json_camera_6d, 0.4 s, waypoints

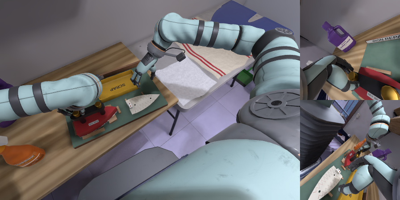R -20 -74 558, -3 51 86, -84 46 -30, 51, tips 13 8 104, 18 71 105, 4 71 105. L -270 45 524, -3 52 86, 100 7 -1, 31, tips 12 -18 104, 18 -61 106, 4 -61 105. Base. Camera 621, 3 -51 -86
{"right": {"position": [-0.020, -0.074, 0.558], "rotation": [0.544, 0.728, -0.418, -0.839, 0.457, -0.297], "gripper": 0.051, "thumb": [0.013, 0.008, 0.104], "index": [0.018, 0.071, 0.105], "middle": [0.004, 0.071, 0.105]}, "left": {"position": [-0.270, 0.045, 0.524], "rotation": [0.064, -0.853, 0.518, 0.997, 0.071, -0.006], "gripper": 0.031, "thumb": [0.012, -0.018, 0.104], "index": [0.018, -0.061, 0.106], "middle": [0.004, -0.061, 0.105]}, "base": [0.000, 0.000, 0.000]}

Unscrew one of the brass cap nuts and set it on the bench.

{"right": {"position": [-0.020, -0.074, 0.558], "rotation": [0.544, 0.728, -0.417, -0.839, 0.457, -0.296], "gripper": 0.051, "thumb": [0.012, 0.008, 0.104], "index": [0.018, 0.071, 0.105], "middle": [0.004, 0.071, 0.105]}, "left": {"position": [-0.273, 0.045, 0.525], "rotation": [0.024, -0.855, 0.519, 0.999, 0.036, 0.014], "gripper": 0.016, "thumb": [0.012, -0.022, 0.105], "index": [0.018, -0.051, 0.105], "middle": [0.004, -0.053, 0.105]}, "base": [0.000, 0.000, 0.000]}
